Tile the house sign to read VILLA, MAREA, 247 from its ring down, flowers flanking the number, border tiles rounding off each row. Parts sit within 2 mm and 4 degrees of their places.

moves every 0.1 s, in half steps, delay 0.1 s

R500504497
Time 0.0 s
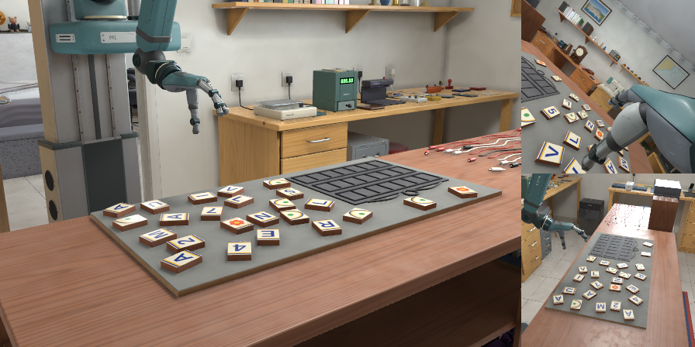C516 R472551539535588468559452435096t515488623i521606624m504606625e455435550

E494508
E481525
E470541
E471540
hold
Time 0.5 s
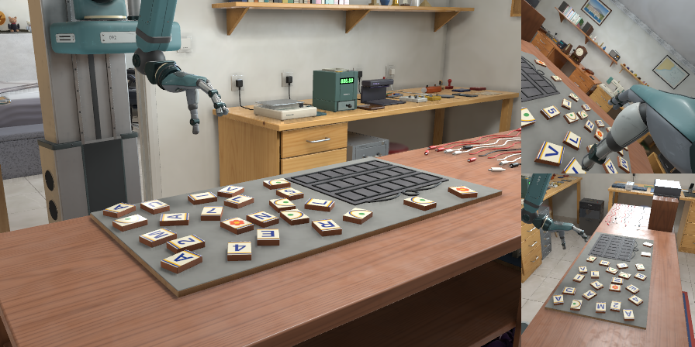C516 R472551539535588467559452435096t515488623i521606624m504606625e455436550

hold
hold
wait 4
Rm500499500
Ri498500500m500485500
Ri496500500m500453485
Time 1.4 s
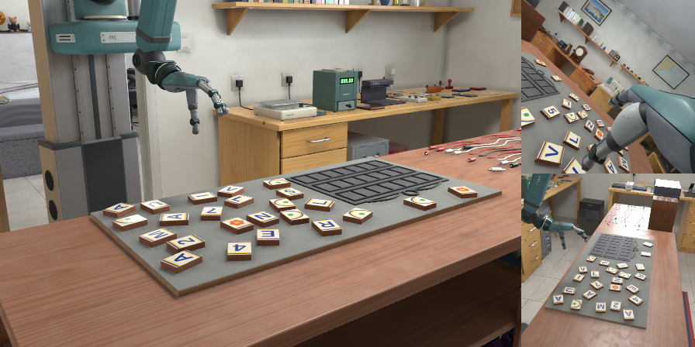C516 R472551539535588467559452435096t515488623i521606624m504606625e455436550

Ri495500500m501444465
Ri496500500m502456453
Rm502480462
hold
hold
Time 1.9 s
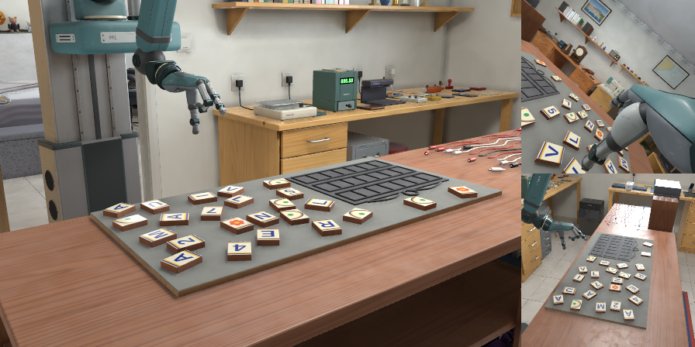C516 R472551539535588467559452435072t515488623i516605624m506544578e455436550

hold
R503484476504506501500t500511501i500484501
R505464450510512501500
R500450421516520501500t500514501i500491501
R492446397521528501500t500505500i500497500
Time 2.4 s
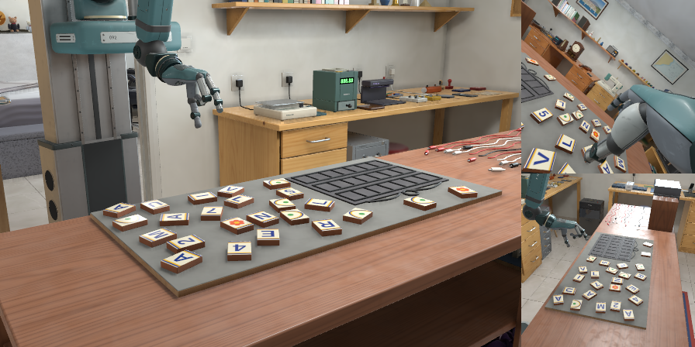C516 R472546532533589470555455430055t515497624i516591625m506543574e450428551

R484444379523532499500t500505500
R475446371524534500500i500493500m500500499
R465450370525536499500t500501500i500499500m500501500
R457454370524536498500t500501500
R450458372521536498500t500501500
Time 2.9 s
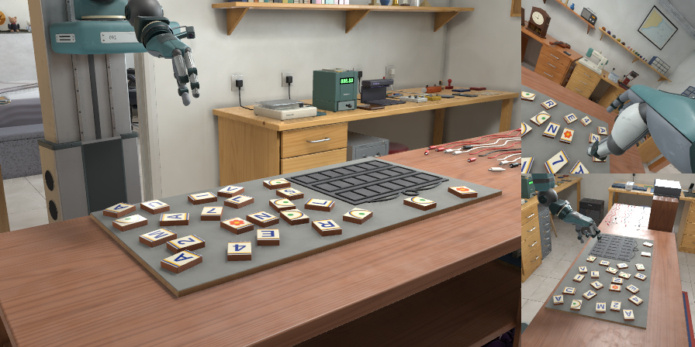C516 R465531501527594481530473409048t515503624i516588625m506544574e430408556

R441460375521534498500
R433464378523536496500m500499500
R429470385521536495500
R431480398517532497500
R440488417514526497500
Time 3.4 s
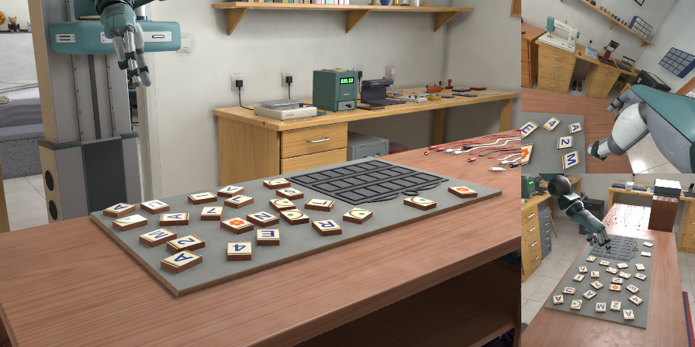C516 R448521470527596492499492400048t515504624i516589625m506543574e418406553

R457500444510518498500
R473506464506512500500
R491508481
hold
hold
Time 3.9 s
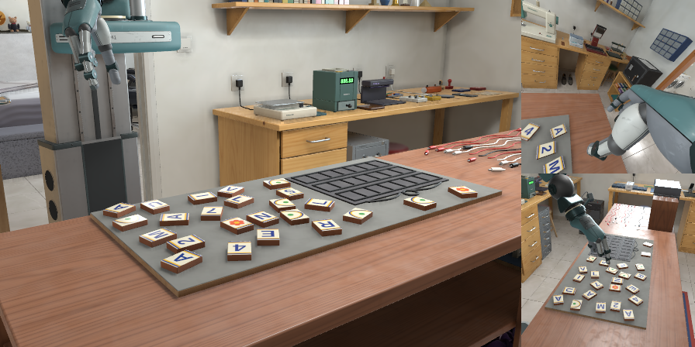C516 R438521459528596495487499401047t515504624i516589625m506543574e413410548

hold
hold
hold
R513504501
R517506499
R518506498
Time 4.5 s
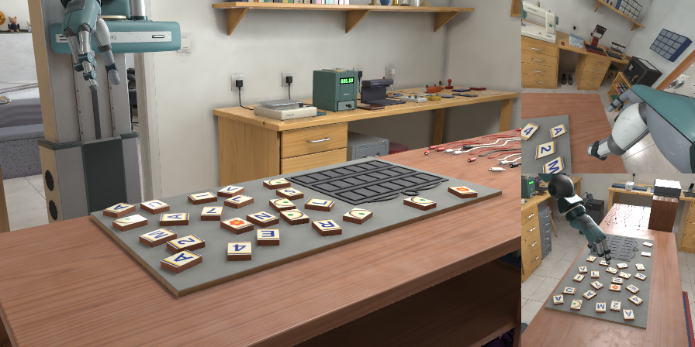C516 R438521459528596495487499401047t515504624i516589625m506543574e413410547

R517506497
R514504499
hold
R511502500
hold
R510506498
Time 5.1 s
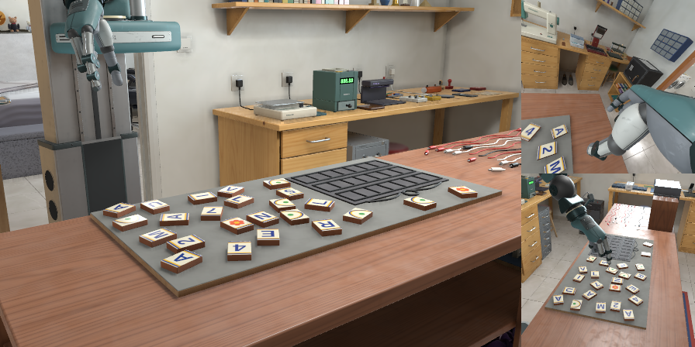C516 R439521459528596495487499401047t515504624i516589625m506543574e413410547

R511516500e496498516
R511528500e496510516
R511540500e496522516
R511548500e496528513
R511558500e498534509
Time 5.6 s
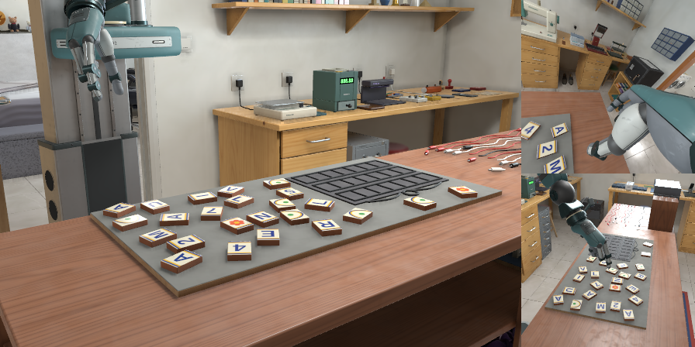C516 R439526459528596495487499401047t515504624i516589625m506543574e414415547

R511554500e498532511
R510546498e496528516
R510542498e495526517
R511544500e496528516
R511546500e496528516
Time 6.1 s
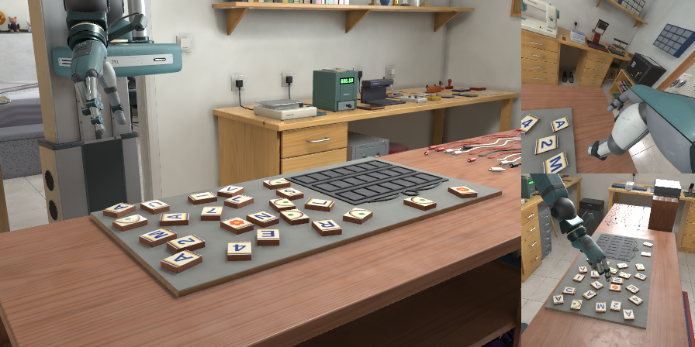C516 R439539459528596495487499401047t515504624i516589625m506543574e414427546

R511546500e496528516
R510548498e496530513
R508548500e496530513
R508546500e496528516
R511544500e496528516
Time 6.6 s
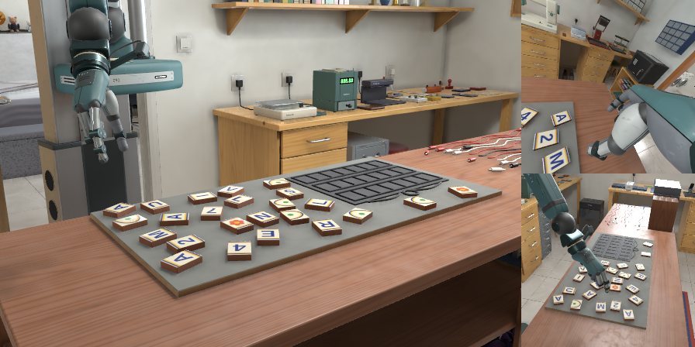C516 R439549459528596495487499401047t515504624i516589625m506543574e414439546

R511546500e498528514
R511546500e498528514
R510544498e496526516
R508536500e496524519
R508526500e494514521
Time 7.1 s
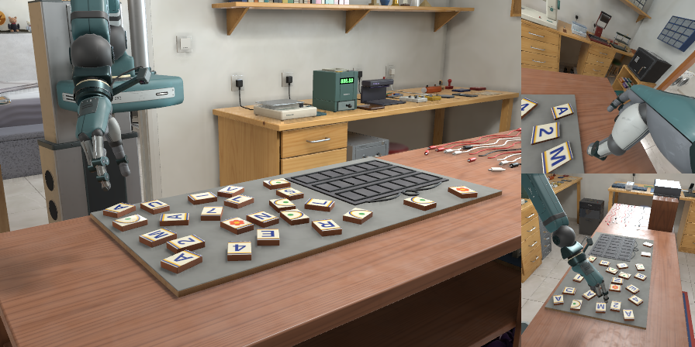C516 R439562459528596495487499401047t515504624i516589625m506543574e414450546

hold
R511506500
hold
hold
hold
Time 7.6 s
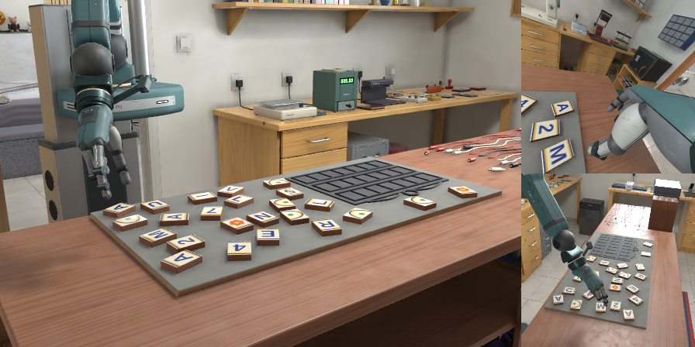C516 R439565459528596495487499401047t515504624i516589625m506543574e413453547

B500500501
B500500505
B500500513
B501500521
R511504500 B501500528
B501500535
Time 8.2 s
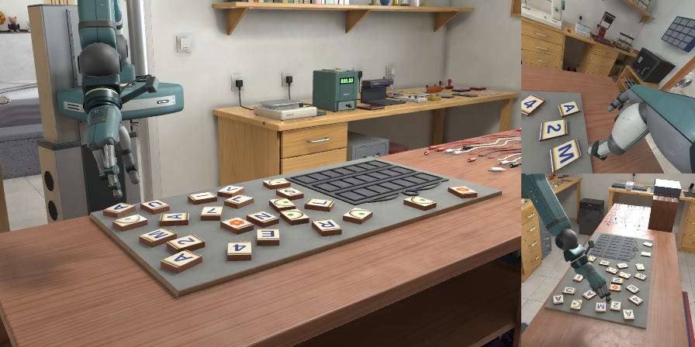C516 R445565460528596496490499400047t515504624i516589625m506543574e416453548

B501500542
B501500549
R504504499 B501500555
B501500560
R498502497502500499500 B502500565
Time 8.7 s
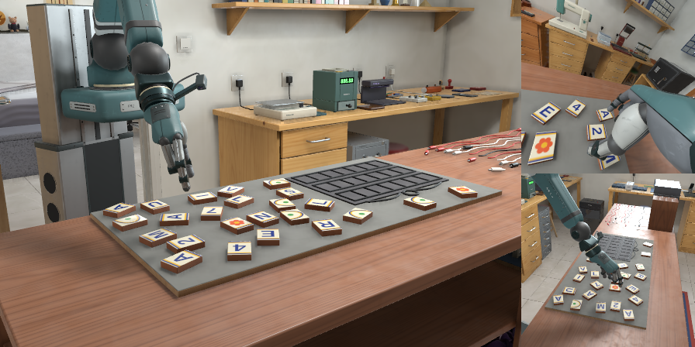C516 R468565470528596500504498400047t515504624i516589625m506543574e427453553

B502500570
B502500574
R489504488 B501500579
B502500581
B502500583
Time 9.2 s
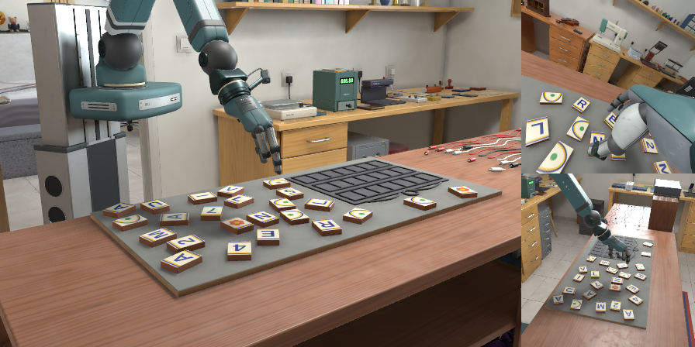C516 R509565499527596507532499405047t515504624i516589625m506543574e443453564

B503500588
B503500589
B503500587
B502500586
B501500585
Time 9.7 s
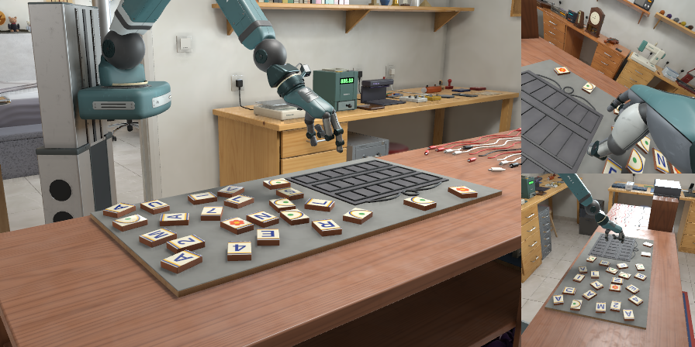C516 R541565541523596515559499419047t515504624i516589625m506543574e458453582

B501500583
B502500581
B502500578
B502500574
B501500569
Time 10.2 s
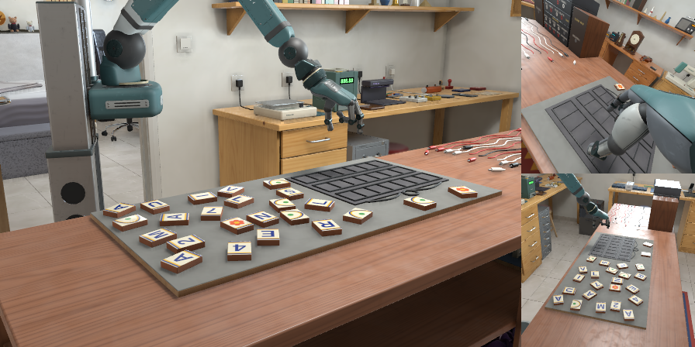C516 R557565589517596521581499441047t515504624i516589625m506543574e465453603

B501500564
B502500559
B502500554
R499502479 B501500547
B501500540
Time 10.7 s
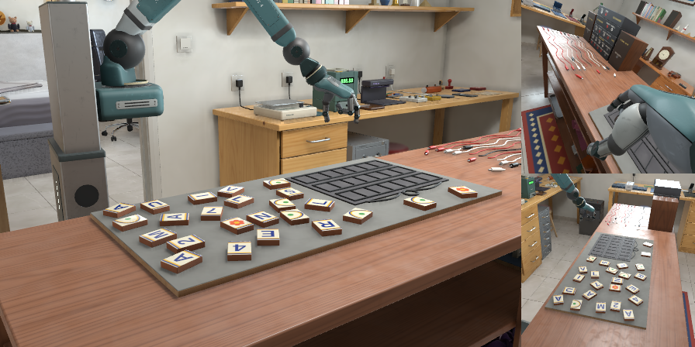C516 R560565623512596525591499460047t515504624i516589625m506543574e467453621

R489492512 B501500534
R496498502 B501500528
B501500520
R502500497500500500500 B500500511
B502500504
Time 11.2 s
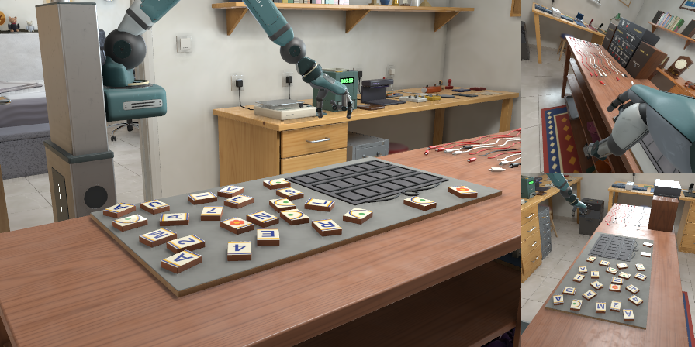C516 R558565643509596527596499473047t515504624i516589625m506543574e465452629

B511500501
R502502497 B524500500
B532500500
B530500500
B517500500
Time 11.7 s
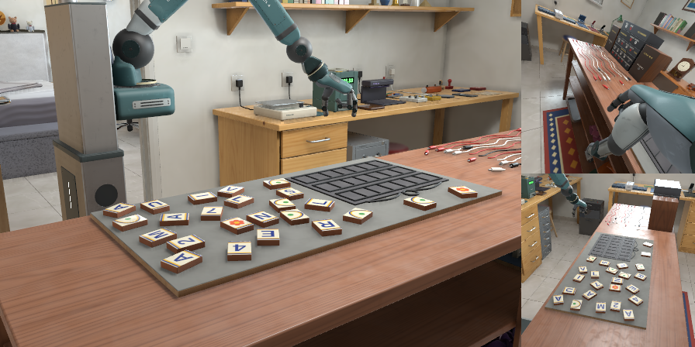C516 R565565650509596527596499474047t515504624i516589625m506543574e471452634

hold
hold
hold
hold
hold
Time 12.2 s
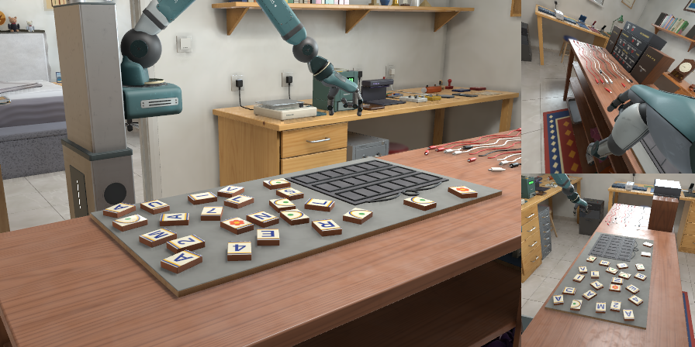C516 R568565652509596527596499474047t515504624i516589625m506543574e475452637

hold
hold
hold
hold
hold
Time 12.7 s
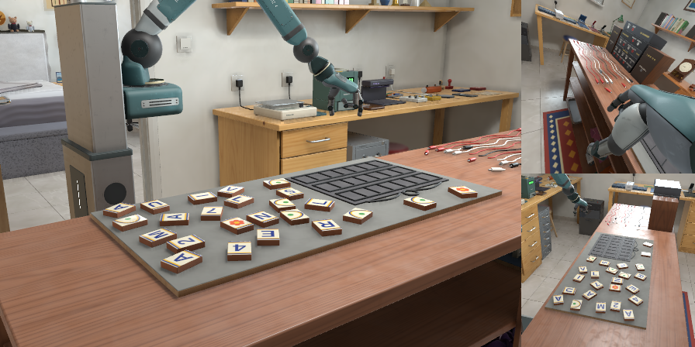C516 R568565652509596527596499474047t515504624i516589625m506543574e475452637

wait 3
R498498496
R497498493
R499498492
R501498496500500500500
hold
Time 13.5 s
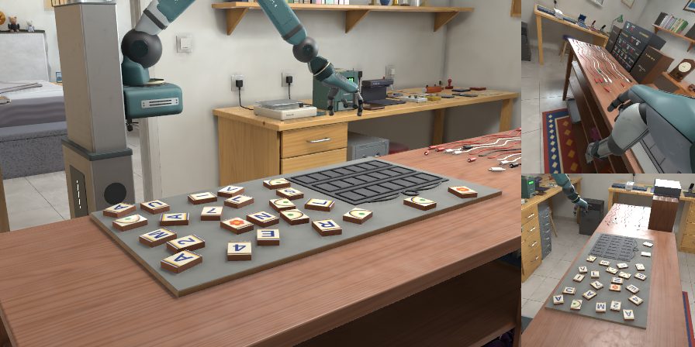C516 R568565651509596527596499473047t515504624i516589625m506543574e475451636

hold
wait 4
R504494473497500500500
R507490444493502500500
R511494415488502499500
R513500392486504500500
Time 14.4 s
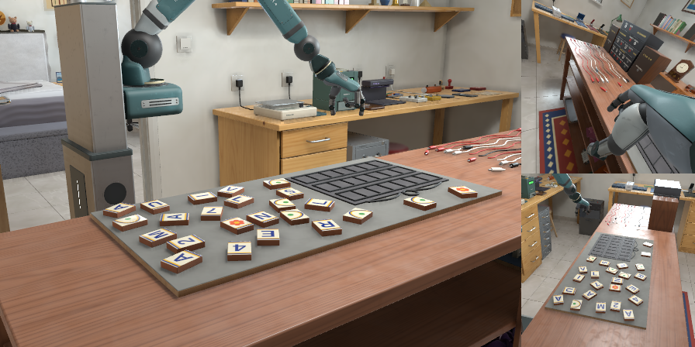C516 R569564645509597524596498473047t515504624i516589625m506543574e474451634

R508506376484504501500
R504510369483504500500
R497514366482504502500
R492514365483504503500
R487514366483504503500
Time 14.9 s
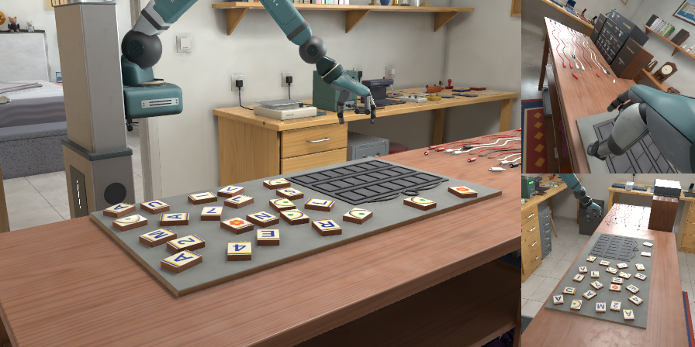C516 R570566614509599510595495470047t515504624i516589625m506543574e476453623

R479516366483504503500
R474518367484504506500
R469518371484504506500
R461520370484504506500
R457520370484504506500
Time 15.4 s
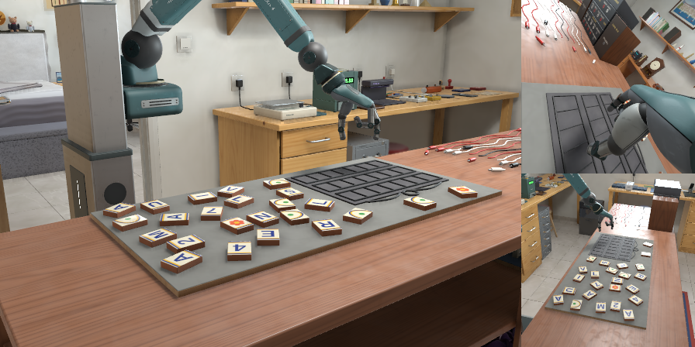C516 R565570579505600495595494468047t515504624i516589625m506543574e476457610

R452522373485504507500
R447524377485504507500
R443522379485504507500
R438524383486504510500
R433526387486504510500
